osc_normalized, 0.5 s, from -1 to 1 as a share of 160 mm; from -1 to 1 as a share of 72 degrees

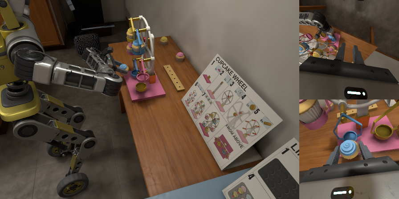R 467 -66 93, 80 -17 -57, -21 -98 0, 58. L 318 202 372, 18 -29 -94, 18 95 -26, 24. Base. Camera 117 -960 768, 36 62 -70, 86 -50 0

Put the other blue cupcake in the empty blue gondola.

[0.128, -0.035, -0.002, -0.002, -0.003, 0.000, 0.02, 0.000, 0.000, 0.000, 0.000, 0.000, 0.000, 0.56, 0.000, 0.000, 0.000]
